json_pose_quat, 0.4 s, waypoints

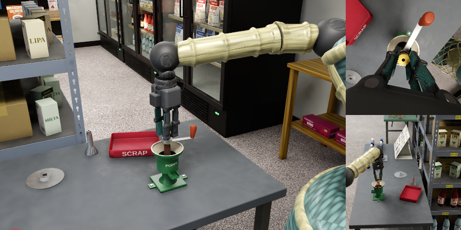R 696 -52 191, 0 0 -100, -100 -1 0, 25. Camera -78 490 664, 74 -54 -41, -59 -80 -1
{"arm": {"position": [0.696, -0.052, 0.191], "rotation": [0.001, 0.711, -0.704, 0.001], "gripper": 0.025}}

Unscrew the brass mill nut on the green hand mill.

{"arm": {"position": [0.696, -0.051, 0.193], "rotation": [0.004, 0.942, -0.335, 0.001], "gripper": 0.001}}
